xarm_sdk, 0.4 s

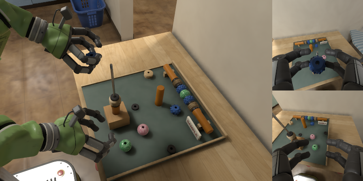R 431 -161 219, 78 16 -60, 20 -98 0, 40, tips 18 -28 131, 18 28 130, -18 28 130, -18 -28 130. L 468 8 338, 80 -21 -56, -26 -97 0, 32, tips 18 24 131, 18 -24 130, -18 -27 131, -18 27 131. Base. Camera 402 -460 731, 23 61 -76, 94 -35 1
right.set_servo_cartesian([431.3, -161.4, 218.6, 180.0, -53.0, 11.4])
right.set_gripper_position(270)
right.move_thumb(18.4, -28.0, 130.6)
right.move_index(18.4, 28.0, 130.4)
right.move_middle(-18.4, 28.3, 130.4)
right.move_ring(-18.4, -28.0, 130.4)
left.set_servo_cartesian([468.5, 7.5, 338.2, -180.0, -56.2, -14.8])
left.set_gripper_position(218)
left.move_thumb(18.4, 24.4, 130.6)
left.move_index(18.4, -23.9, 130.4)
left.move_middle(-18.4, -26.7, 130.9)
left.move_ring(-18.4, 26.8, 130.8)
base.move(0.0, 0.0, 0.0)

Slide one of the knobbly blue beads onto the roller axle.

right.set_servo_cartesian([431.3, -161.6, 218.5, 179.9, -53.0, 11.4])
right.set_gripper_position(267)
right.move_thumb(18.4, -27.1, 130.6)
right.move_index(18.4, 28.1, 130.3)
right.move_ring(-18.4, -28.3, 130.5)
left.set_servo_cartesian([487.9, 2.7, 338.6, -180.0, -56.1, -14.8])
left.set_gripper_position(217)
left.move_index(18.4, -24.2, 130.5)
left.move_middle(-18.4, -10.6, 124.9)
left.move_ring(-18.4, 10.8, 124.8)
